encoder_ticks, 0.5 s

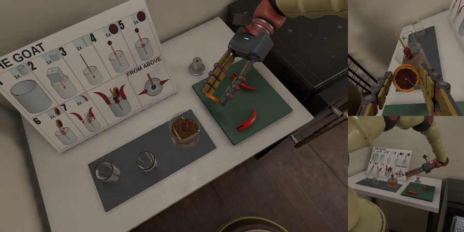R joints 5 55 21 54 43 102 60, 632 134 110, -56 72 -41, 82 42 -39, 50. Torso joints 258. Camera 366 274 610, 41 -3 -91, -21 -97 -7
2105,2674,2292,2659,2536,3206,2731,50,258

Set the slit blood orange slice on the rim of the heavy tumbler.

2104,2694,2299,2700,2716,3228,2872,47,258
